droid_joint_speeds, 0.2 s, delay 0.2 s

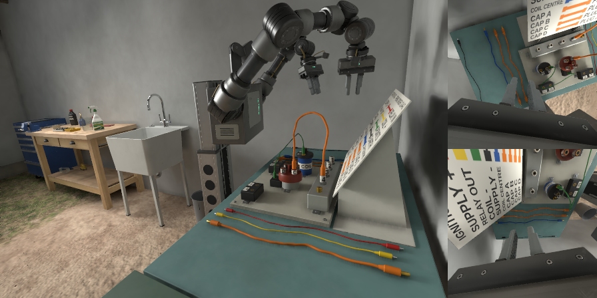R joints 136 17 -120 77 -69 56 58, 560 -143 1168, -3 29 -96, -99 -10 0, 22. L joints 143 14 -98 113 -62 32 -19, 422 22 1168, 24 -20 -95, -63 -77 1, 22. Torso joints 659. Base. Camera 470 -1178 1237, -40 88 -26, 92 38 -9

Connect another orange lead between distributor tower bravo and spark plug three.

[0.00, -0.03, 0.00, -0.02, -0.01, 0.01, 0.01, 0.80, -0.01, 0.03, 0.00, 0.02, 0.00, -0.01, 0.00, 0.80, 0.000, 0.000, 0.000, -0.01]
